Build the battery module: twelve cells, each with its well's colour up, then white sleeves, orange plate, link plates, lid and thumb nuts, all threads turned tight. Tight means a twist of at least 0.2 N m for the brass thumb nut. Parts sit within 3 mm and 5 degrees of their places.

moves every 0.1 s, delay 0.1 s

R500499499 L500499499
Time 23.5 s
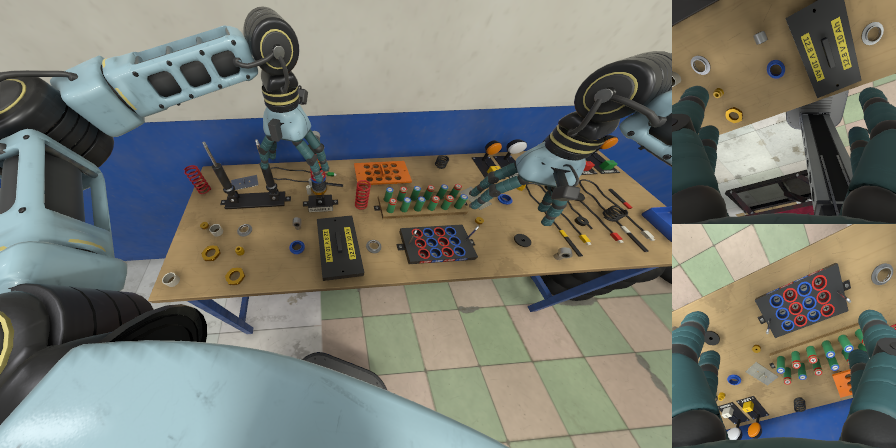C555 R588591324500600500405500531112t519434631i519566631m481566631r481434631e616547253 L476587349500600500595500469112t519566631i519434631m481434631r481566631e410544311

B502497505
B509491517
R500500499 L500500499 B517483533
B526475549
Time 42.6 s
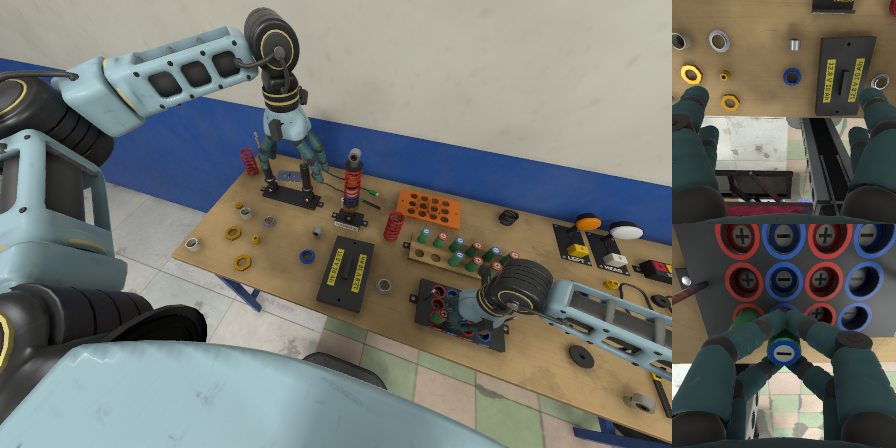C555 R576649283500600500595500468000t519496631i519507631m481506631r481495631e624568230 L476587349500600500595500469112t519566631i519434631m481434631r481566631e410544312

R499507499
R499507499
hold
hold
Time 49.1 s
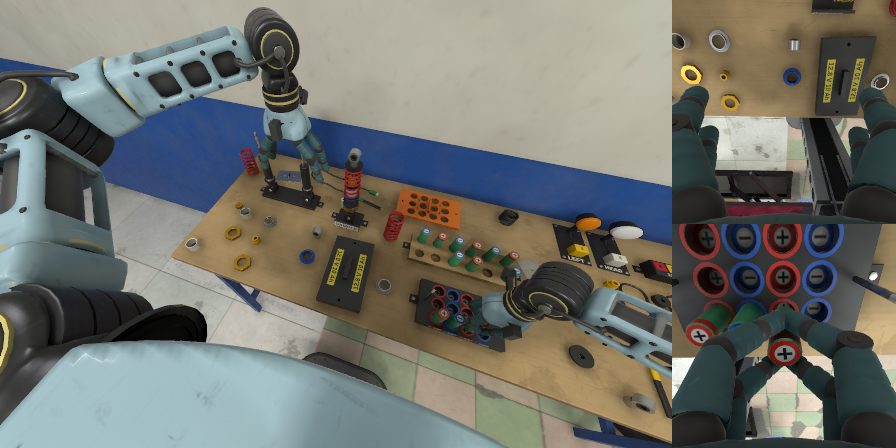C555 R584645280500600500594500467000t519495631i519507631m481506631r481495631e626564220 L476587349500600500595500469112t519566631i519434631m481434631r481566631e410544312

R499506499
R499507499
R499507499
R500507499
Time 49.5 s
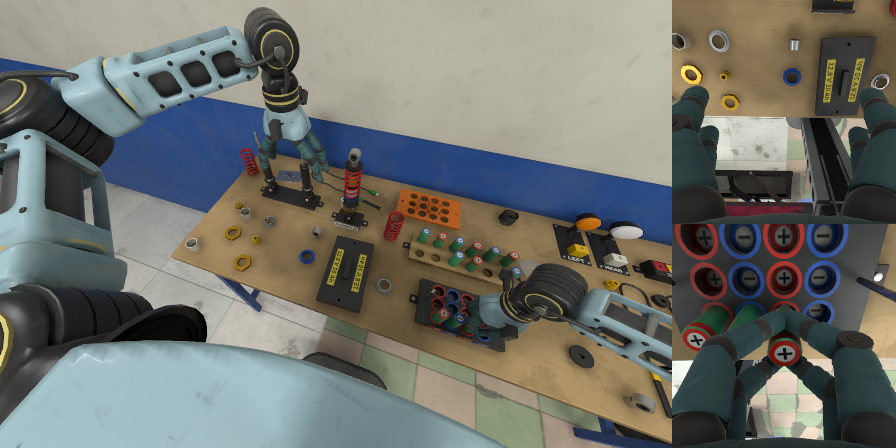C555 R584647280500600500594500467000t519495631i519507631m481506631r481495631e626564221 L476587349500600500595500469112t519566631i519434631m481434631r481566631e410544312

R500507499
R500507499
R500507499
R499507499
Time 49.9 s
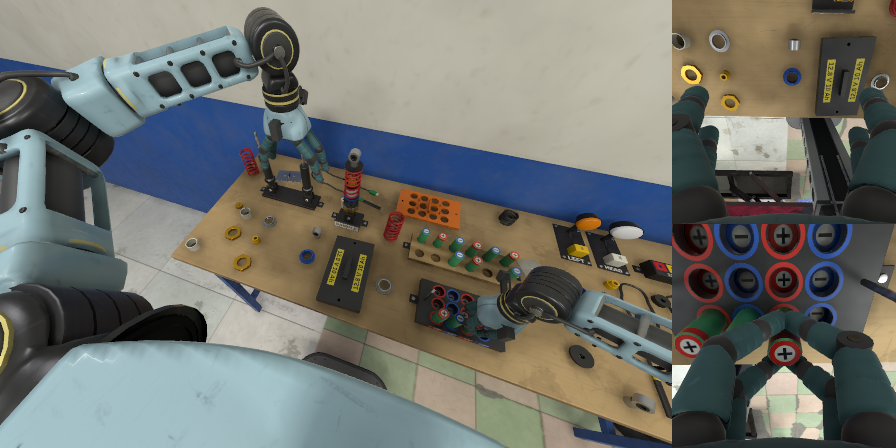C555 R584650280500600500594500467000t519495631i519507631m481506631r481495631e626565222 L476587349500600500595500469112t519566631i519434631m481434631r481566631e410544312

R499507499
R499507499
hold
hold
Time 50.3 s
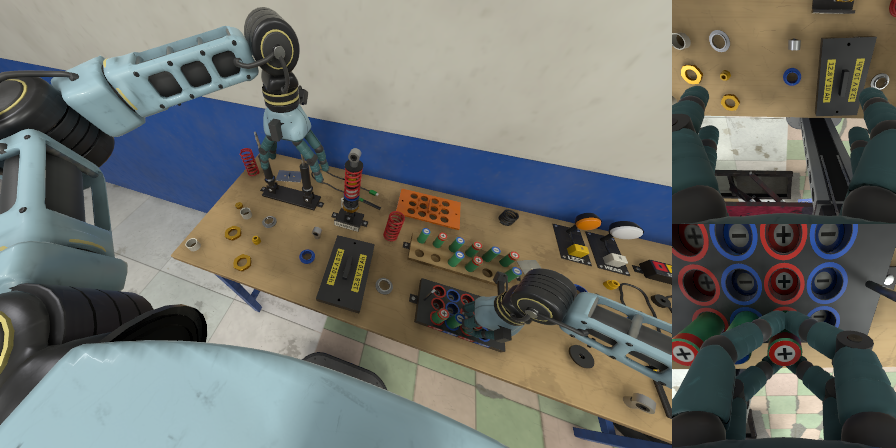C555 R584652279500600500594500467000t519495631i519507631m481506631r481495631e625566222 L476587349500600500595500469112t519566631i519434631m481434631r481566631e410544312

hold
R500501499t500510495m500484492
R500502499t500505497i500489495m500490495r500511495
R500503499t500496499i500500498m500501498r500499498
Rt500490500i500507500m500508500r500491500
R500499499t500491501i500508501m500509501r500491500
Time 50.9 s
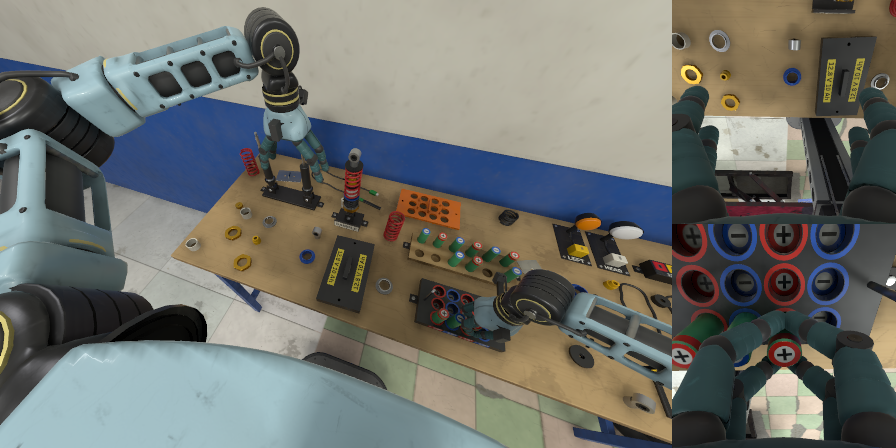C555 R584652280500600500594500467000t519493630i519507630m481507630r481494631e625566223 L476587349500600500595500469112t519566631i519434631m481434631r481566631e411544312

R500492499i500508502m500507501r500492501
R500479499i500505501
R500465500i500502500
R504451504
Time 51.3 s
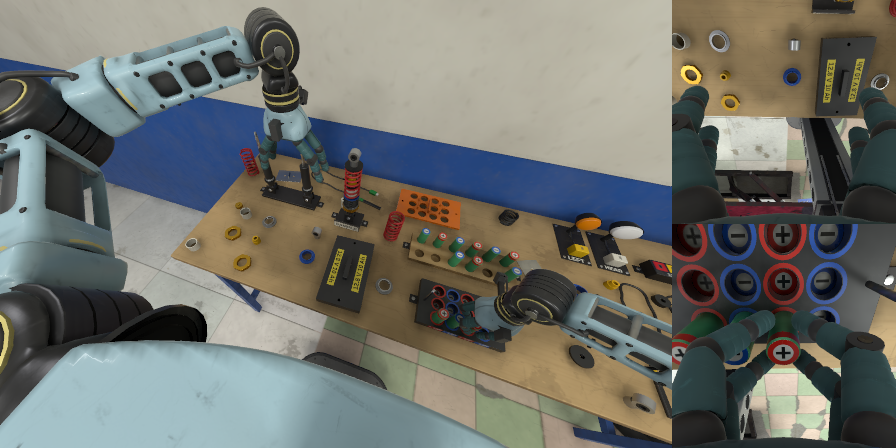C555 R584649279500600500594500467013t519485631i519515631m481514631r481485631e626565221 L476587349500600500595500469112t519566631i519434631m481434631r481566631e410544312

R511443509
R526452522
R540467533
R551483543e500494517
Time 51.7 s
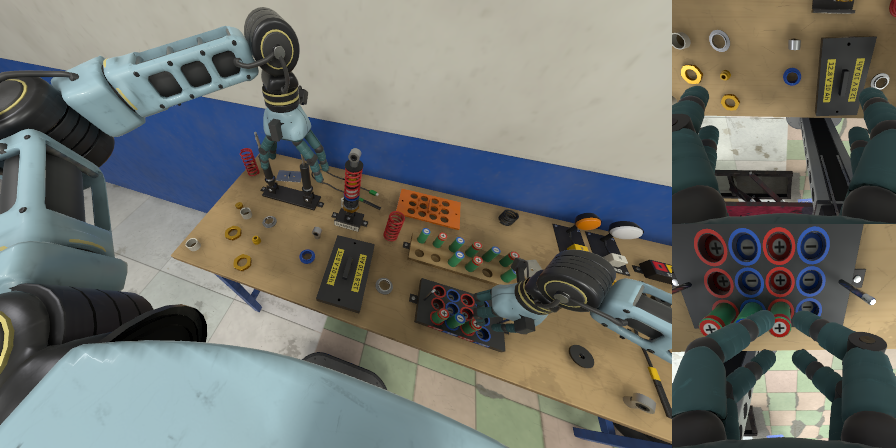C555 R589634284500600500594500467013t519485631i519515631m481515631r481485631e626561219 L476587349500600500595500469112t519566631i519434631m481434631r481566631e411544312

R556492548e499495524
R559496549e497498531
R559498549
R559502548
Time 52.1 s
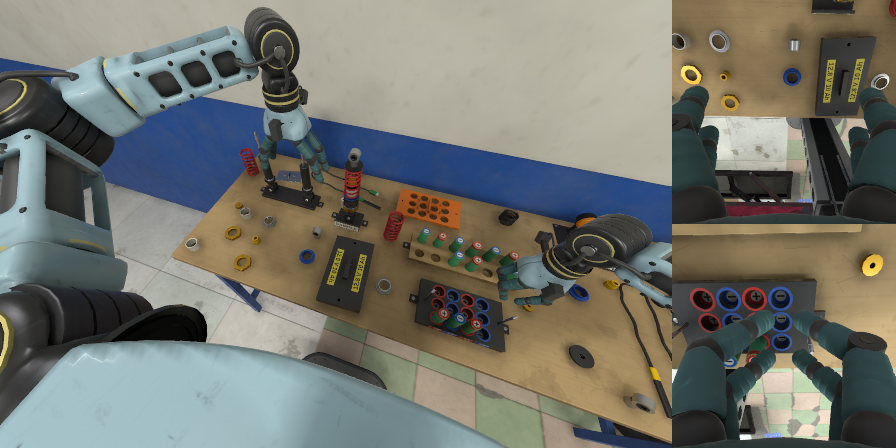C555 R605632298499600499594501467013t519485631i519515631m481515631r481485631e625560227 L476587349500600500595500469112t519566631i519434631m481434631r481566631e410544312

R556509546
R544522537
R530534525
R517537513
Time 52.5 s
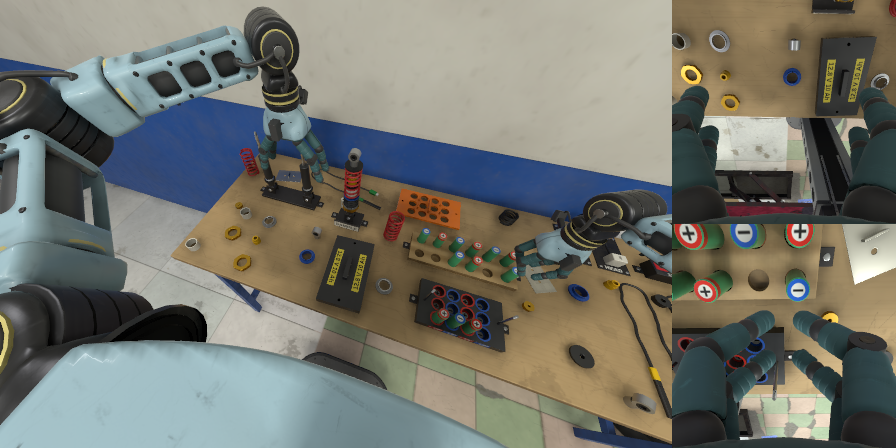C555 R621635311499600499594501467013t519485631i519515631m481515631r481485631e623563238 L476587349500600500595500469112t519566631i519434631m481434631r481566631e410544311

R508532505
R503521501
R500512499
hold
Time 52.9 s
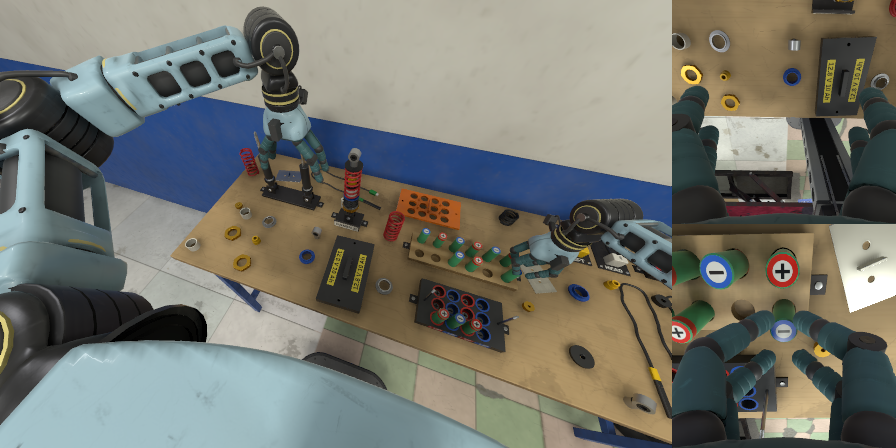C555 R624644314499600499594500467013t519485631i519515631m481515631r481485631e621566241 L476587349500600500595500469112t519566631i519434631m481434631r481566631e410544311

hold
hold
hold
R499508499500499500500t500505500i500495500m500495500r500505500
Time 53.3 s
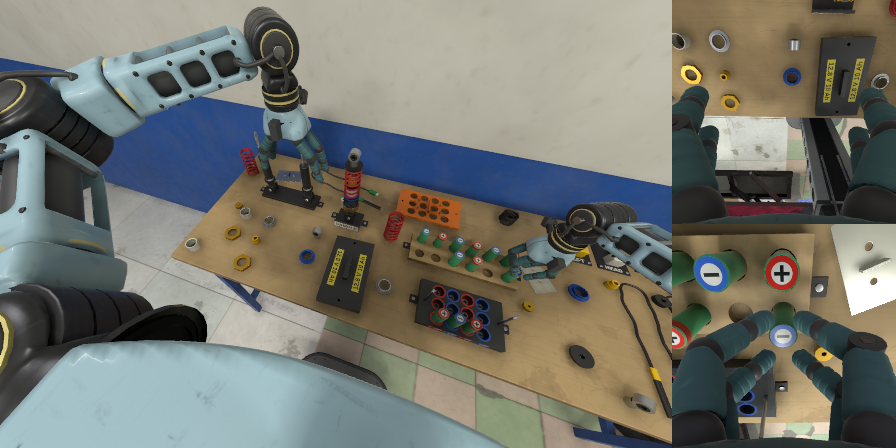C555 R624645314500600500594500467013t519485631i519515631m481515631r481485631e621566241 L476587349500600500595500469112t519566631i519434631m481434631r481566631e410544311

R499517499
R499521499t500506500m500495500r500505500
R499519499t500506500i500495500m500495500r500505500
Rt500506500i500495500m500495500r500505500
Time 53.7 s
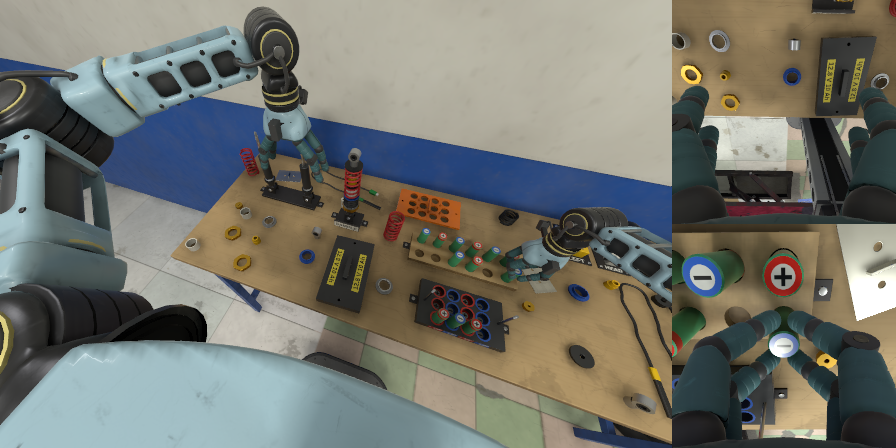C555 R624650314500600500595500468003t519491631i519510631m481510631r481489631e620568242 L476587349500600500595500469112t519566631i519434631m481434631r481566631e410544311

R499503499i500495500m500495500r500505500
R499485499t500502499i500497499m500497499r500503499
R499468499t500507497i500490496m500490496r500510496
R499449499t499511494i500484492m500484492r500516492
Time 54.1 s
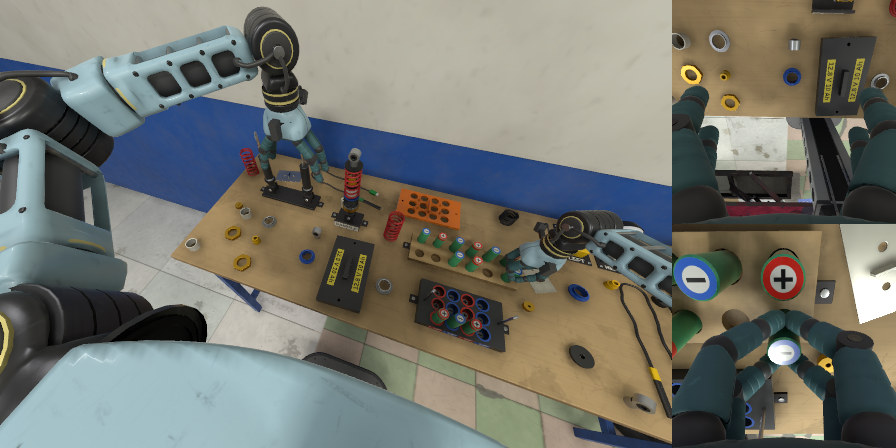C555 R624649314500600500595500468000t519495631i519508631m481507631r481493631e621567241 L476587349500600500595500469112t519566631i519434631m481434631r481566631e410544311

R497436497
R491431489t499511495i500484492m500484492r500516492
R482434478t500511495i500483492
R471448464
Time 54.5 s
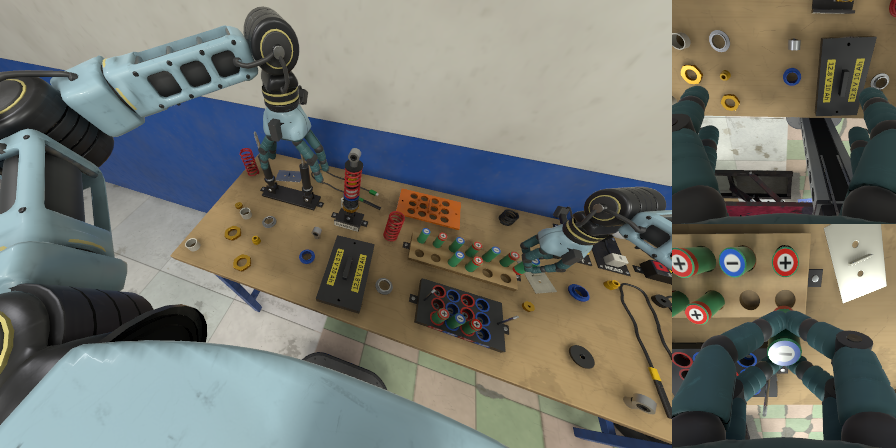C555 R623632313500600500595500468000t519496631i519507631m481506631r481494631e623563238 L476587349500600500595500469112t519566631i519434631m481434631r481566631e410544311

R461465453
R454481445
R451492441
R450500439
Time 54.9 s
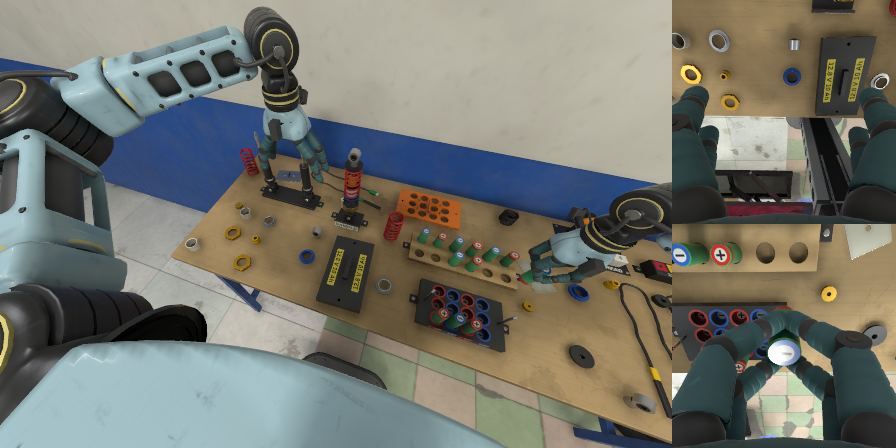C555 R612621299501600501595500468000t519496631i519507631m481506631r481494631e626558225 L476587349500600500595500469112t519566631i519434631m481434631r481566631e410544312

R450508440
R455524447
R463540456
R474551470
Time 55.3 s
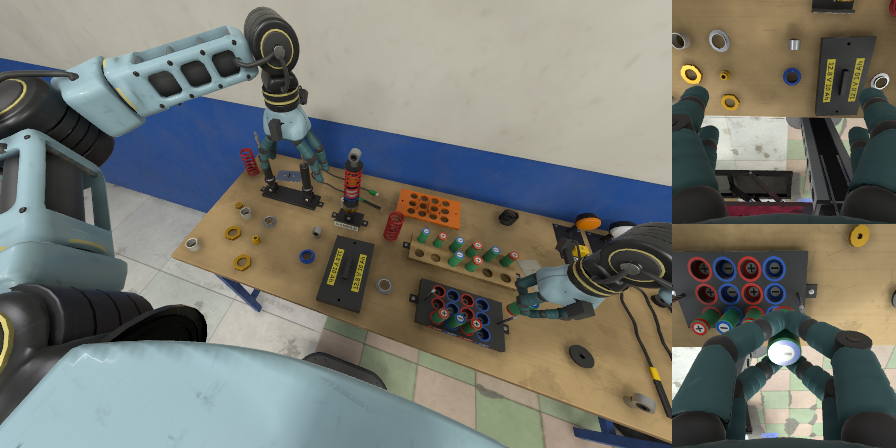C555 R597626281501600501595499468000t519496631i519507631m481506631r481494631e626558211 L476587349500600500595500469112t519566631i519434631m481434631r481566631e410544312

R485554482
R493546491e500508510
R497535495
R499521498
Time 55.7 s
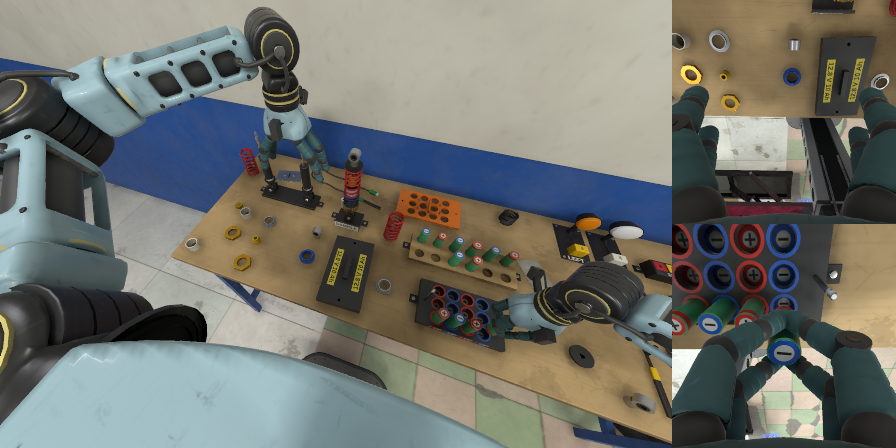C555 R594641277500600500595500468000t519496631i519507631m481506631r481494631e626561212 L476587349500600500595500469112t519566631i519434631m481434631r481566631e410544312

hold
hold
hold
hold
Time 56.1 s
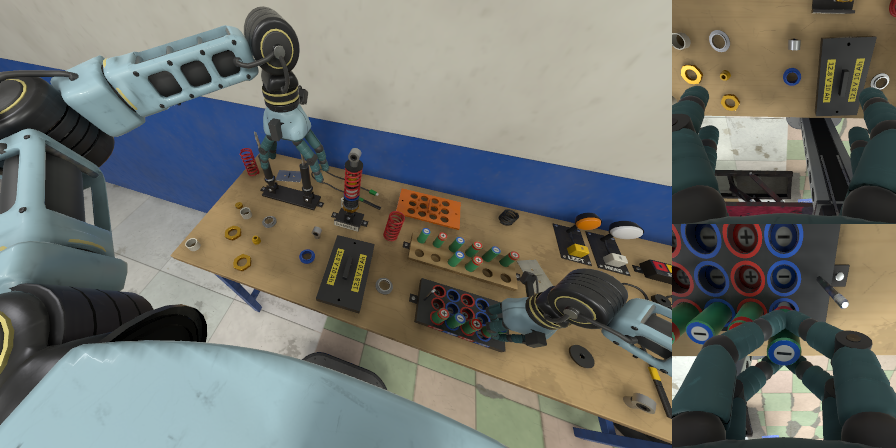C555 R593644277500600500595500468000t519496631i519507631m481506631r481494631e626561213 L476587349500600500595500469112t519566631i519434631m481434631r481566631e410544312

R499499499
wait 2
R500501498
R500502498
R500504498
R499506499
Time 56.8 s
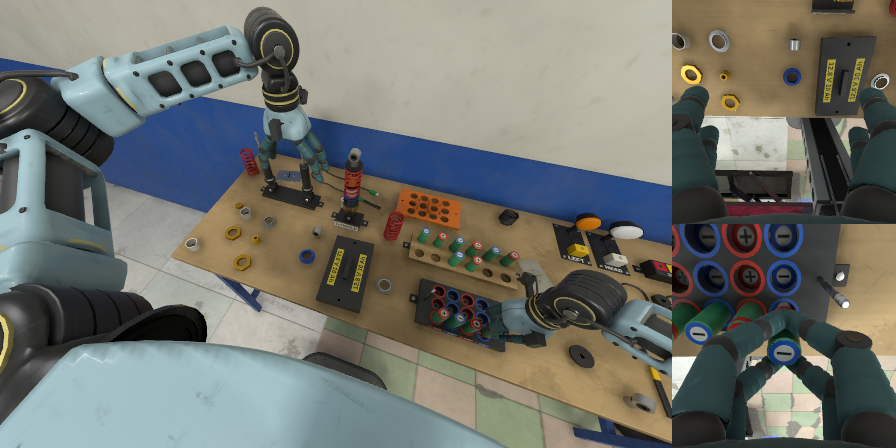C555 R594645276500600500595500468000t519496631i519507631m481506631r481494631e626561213 L476587349500600500595500469112t519566631i519434631m481434631r481566631e410544312

R499507499
R499507499
R499507499
R499507499
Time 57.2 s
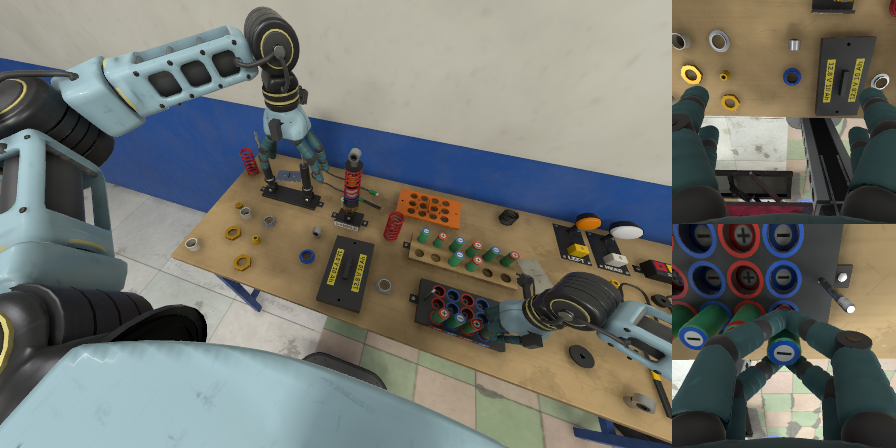C555 R593647276500600500595500468000t519496631i519507631m481506631r481494631e626562214 L476587349500600500595500469112t519566631i519434631m481434631r481566631e410544312

R499507499
R500507499
R500506499
R500506499
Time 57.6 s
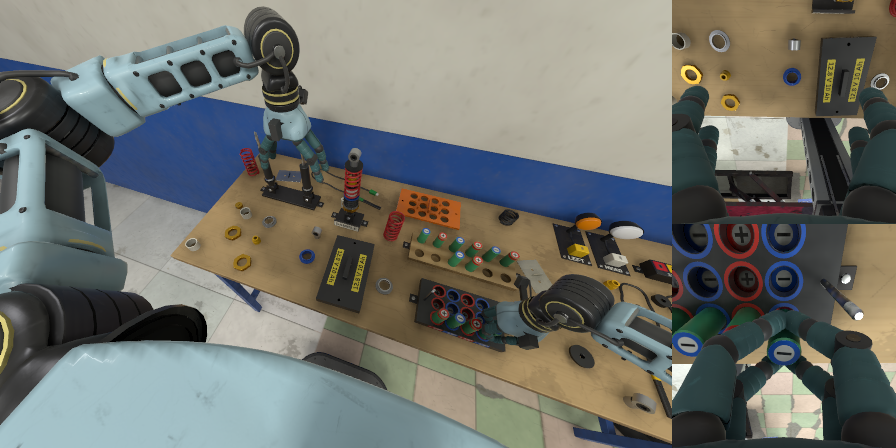C555 R593650276500600500595500468000t519496631i519507631m481506631r481494631e626563214 L476587349500600500595500469112t519566631i519434631m481434631r481566631e410544312

R499507499
R499506499
hold
hold
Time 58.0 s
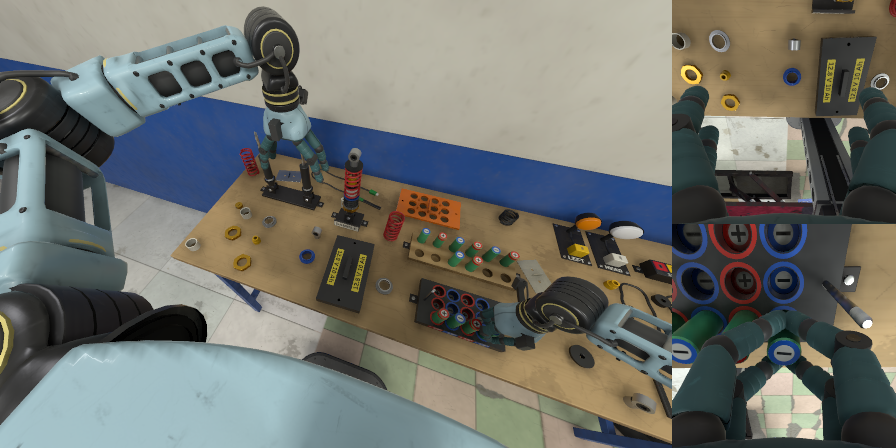C555 R593652276500600500595500468000t519496631i519507631m481506631r481494631e626563215 L476587349500600500595500469112t519566631i519434631m481434631r481566631e410544312

hold
R500501500
R500502500t499506496i500489494m500490494r500510494
Rt499496499i500500498m500501498r500499498
R500502499t500490500i500507500m500508500r500492500
R500499499i500508501m500509501r500491501
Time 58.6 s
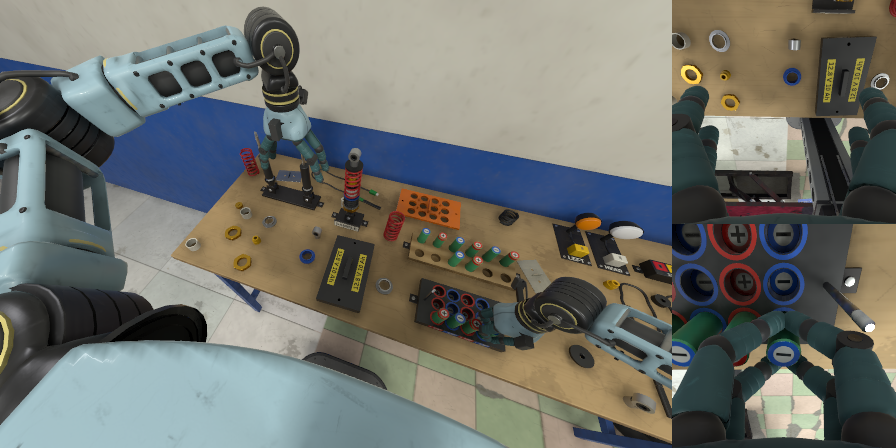C555 R594652276500600500595500468000t519492630i519508630m481508630r481492630e626564216 L476587349500600500595500469112t519566631i519434631m481434631r481566631e410544312

R499493499t500492501i500508501r500492501
R499481499t500497500i500504500
R499468500r500498500
R500455503
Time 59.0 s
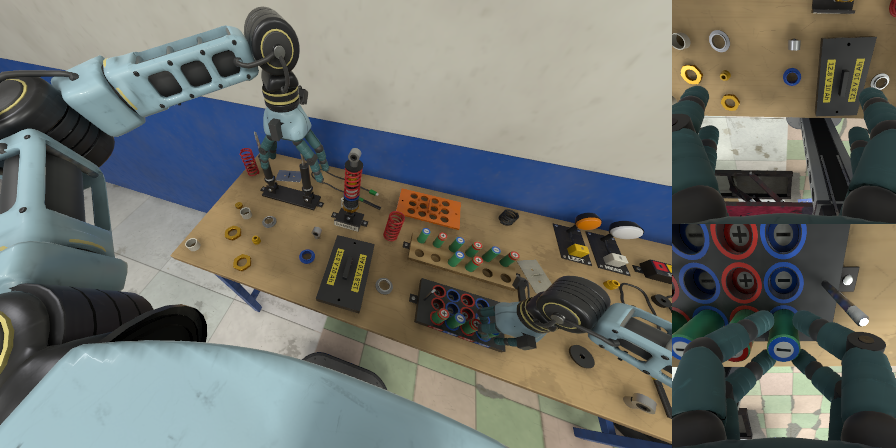C555 R593648276500600500595500468014t519485631i519515631m481514631r481485631e626562214 L476587349500600500595500469112t519566631i519434631m481434631r481566631e410544312

R501449510
R505458527
R507473545
R510487560e498503553
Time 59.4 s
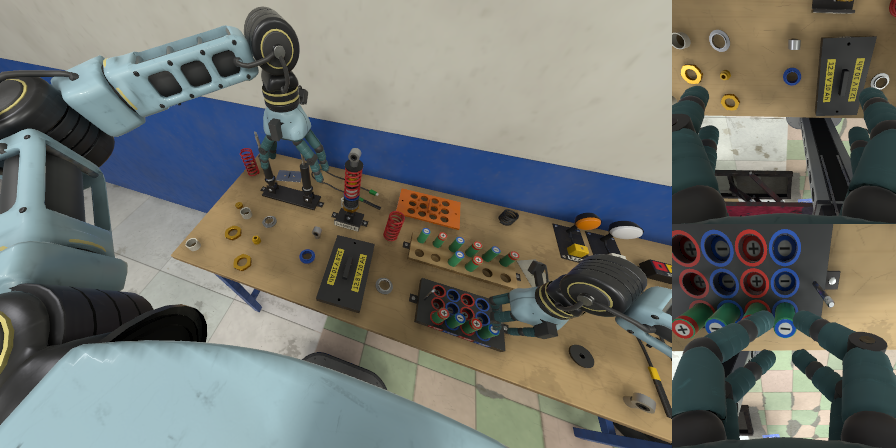C555 R595635283500600500595500468014t519485631i519515631m481515631r481485631e626560216 L476587349500600500595500469112t519566631i519434631m481434631r481566631e411544312

R511494567e495502559
R511497569
R511498569
R510500569
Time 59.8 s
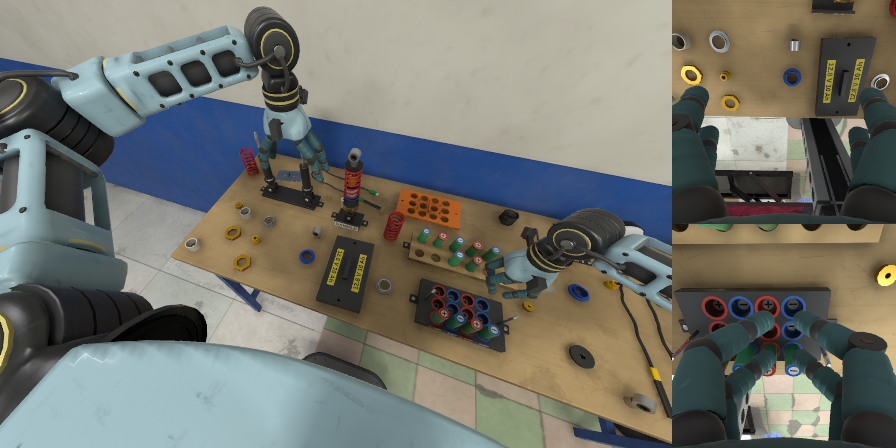C555 R598634303499600499595500468014t519485631i519515631m481515631r481485631e624561233 L476587349500600500595500469112t519566631i519434631m481434631r481566631e410544311

R510505565
R508517550
R505528532
R502531516
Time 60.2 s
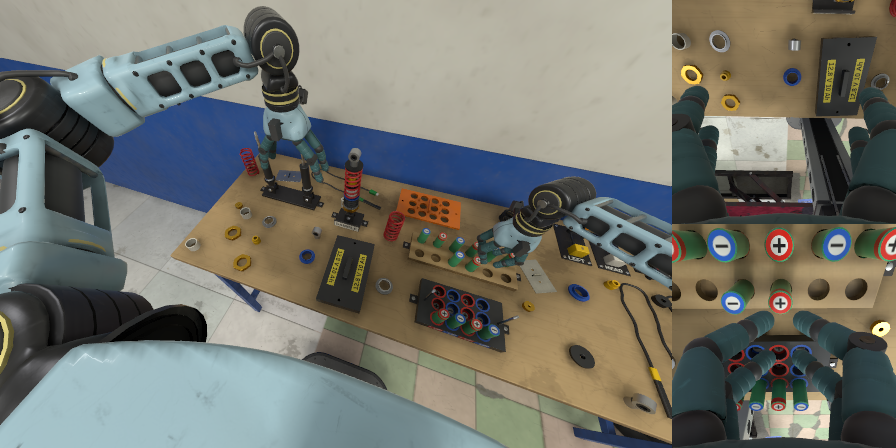C555 R601637320499600499595500468014t519485631i519515631m481515631r481485631e618564248 L476587349500600500595500469112t519566631i519434631m481434631r481566631e410544311

R501528506
hold
R500510499
hold
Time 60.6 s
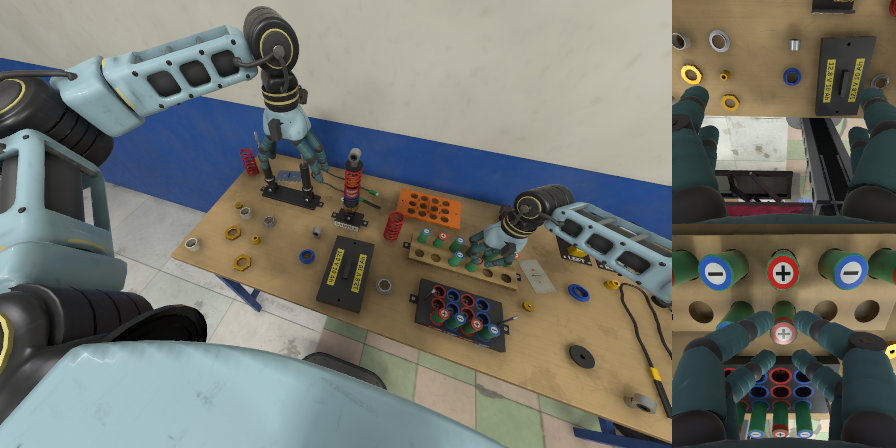C555 R601644322500600500595500468014t519485631i519515631m481515631r481485631e616567250 L476587349500600500595500469112t519566631i519434631m481434631r481566631e410544311

hold
hold
hold
R500509498501501500500t500504500i500495500m500495500r500505500
R500517498
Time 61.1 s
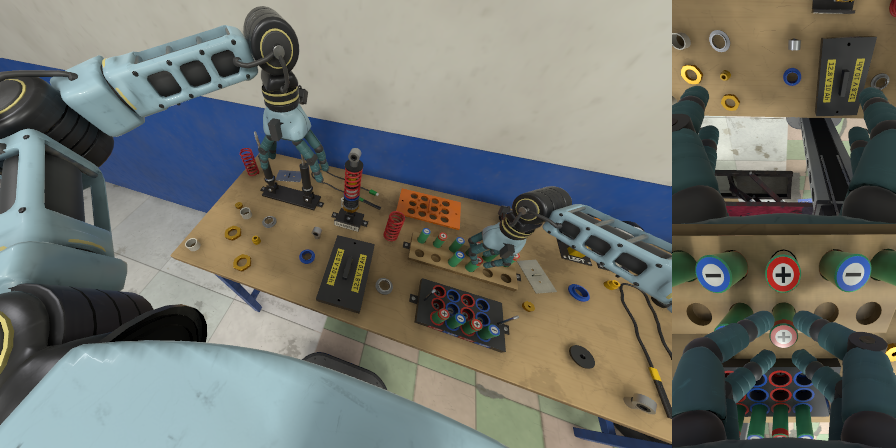C555 R601645322500600500595500468014t519485631i519515631m481515631r481485631e616567250 L476587349500600500595500469112t519566631i519434631m481434631r481566631e410544311

R499522498t500504500m500494500r500505500
R499519498t500504500i500495500m500494500r500505500
Rt500504500i500495500m500494500r500505500
R500502499t500504500r500505500
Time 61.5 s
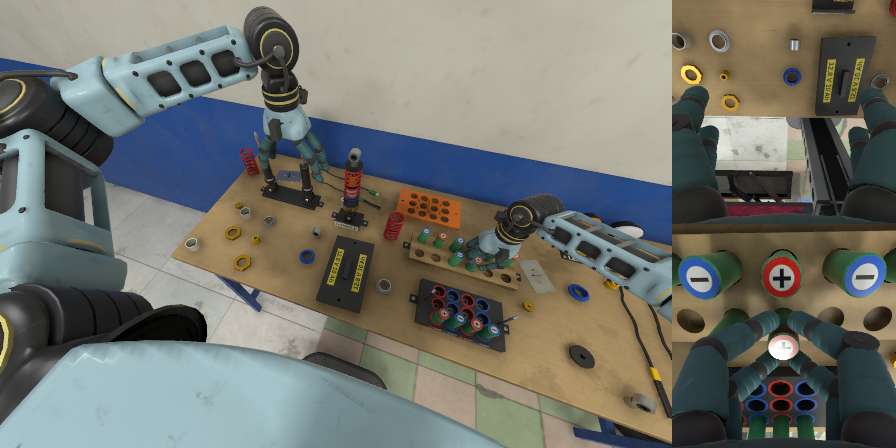C555 R601651322500600500594500467003t519490631i519509631m481508631r481491631e616570251 L476587349500600500595500469112t519566631i519434631m481434631r481566631e410544311

R500486499t500504500i500496500r500505500
R499470498t500501500i500497499m500496499r500503499
R494454494t500505498i500490496m500489495r500510496
R486446487t500510495i500484492m500483491r500516492
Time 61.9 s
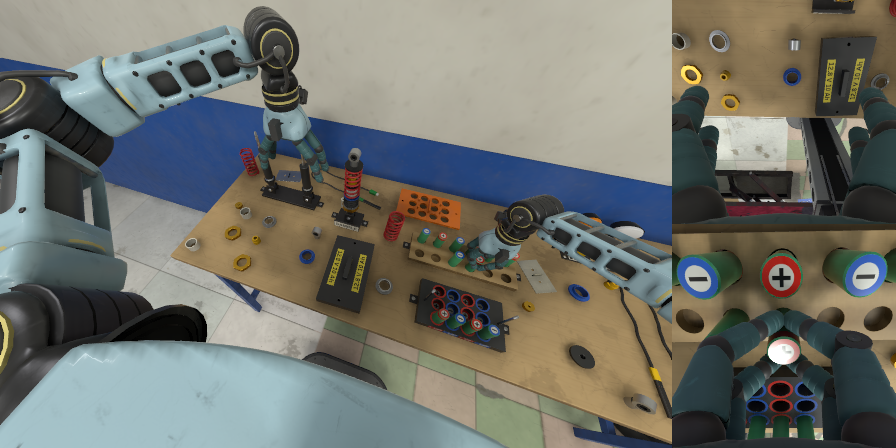C555 R601647322500600501594501467000t519493631i519507632m481506632r481493632e617567249 L476587349500600500595500469112t519566631i519434631m481434631r481566631e410544311

R472454475t500511495i500483491m500482490r500518491
R459469464499500500500e510486483
R450484456
R445493452
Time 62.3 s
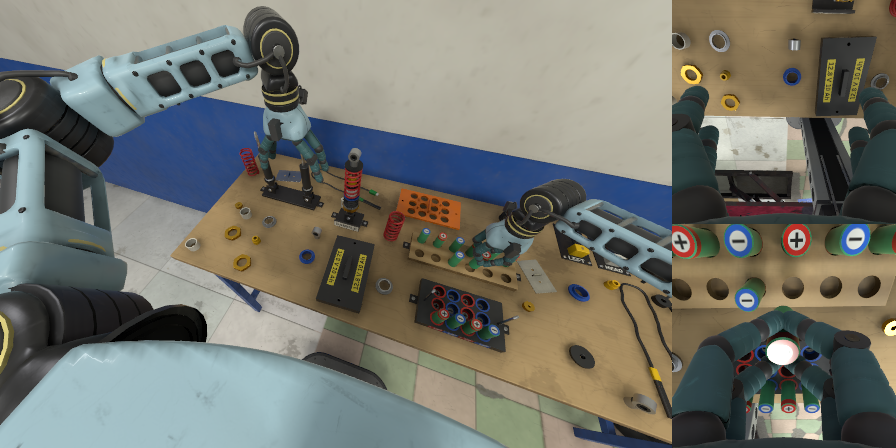C555 R593634315500600501594500467000t519494630i519505631m481505631r481494631e621562243 L476587349500600500595500469112t519566631i519434631m481434631r481566631e410544311

R443499450
R444504450
R454515459
R467526470
